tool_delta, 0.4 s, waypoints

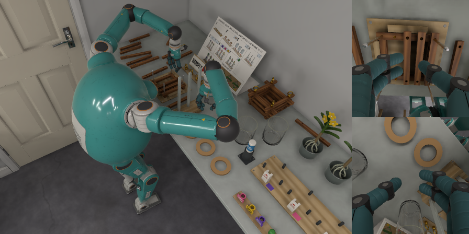R 158 973 851, 0 100 -1, -97 0 22, 25, tips 0 -22 146, 12 21 147, -12 20 146. L 2 1043 1213, 0 100 0, 53 0 -85, 22, tips 0 21 146, 12 -18 146, -12 -19 147. Base. Camera 1178, 1 78 63, 100 -1 0

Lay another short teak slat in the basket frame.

R500500501501499501499t500501500i500500500m500500500 L473587479501499499501t500500500i500499500m500499500 B500500500
